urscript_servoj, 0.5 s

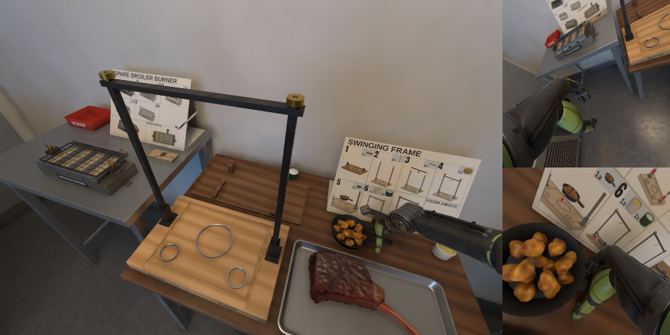R joints 62 55 -98 65 62 -35 52, 525 -442 744, -16 7 -98, 92 -35 -17, 47, tips 9 -21 119, 20 40 114, 5 43 115, -10 38 60, -19 33 64. L joints 90 138 -89 113 104 -57 -23, 180 579 1024, -2 -1 -100, -100 -9 2, 42, tips 15 -18 124, 24 -75 125, 7 -76 125, -10 -40 66, -22 -39 60. Torso joints 458. Base. Head 0 41. Camera 105 0 1436, 76 0 -65, 0 -100 0
servoj([1.0878, 0.9542, -1.7092, 1.1429, 1.0791, -0.6179, 0.9132]) # right
rq_move(130) # right
set_thumb([0.009, -0.021, 0.119]) # right
set_index([0.020, 0.040, 0.114]) # right
set_middle([0.005, 0.043, 0.115]) # right
set_ring([-0.010, 0.038, 0.060]) # right
set_little([-0.019, 0.033, 0.064]) # right
servoj([1.5705, 2.4047, -1.5519, 1.9776, 1.8226, -1.0014, -0.4015]) # left
rq_move(143) # left
set_thumb([0.015, -0.018, 0.124]) # left
set_index([0.024, -0.075, 0.125]) # left
set_middle([0.007, -0.076, 0.125]) # left
set_ring([-0.010, -0.040, 0.066]) # left
set_little([-0.022, -0.039, 0.060]) # left
set_torso([0.458])
set_base([0.000, 0.000, 0.0000])
set_head([-0.0011, 0.7079])

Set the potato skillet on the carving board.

servoj([1.0560, 1.0565, -1.6835, 1.3153, 0.8849, -0.5772, 1.1086]) # right
set_thumb([0.009, -0.020, 0.119]) # right
set_index([0.020, 0.039, 0.113]) # right
set_middle([0.005, 0.044, 0.114]) # right
set_ring([-0.010, 0.038, 0.059]) # right
set_little([-0.018, 0.034, 0.064]) # right
servoj([1.5709, 2.4049, -1.5524, 1.9769, 1.8230, -1.0015, -0.4026]) # left
rq_move(142) # left
set_middle([0.006, -0.076, 0.125]) # left
set_little([-0.021, -0.039, 0.059]) # left
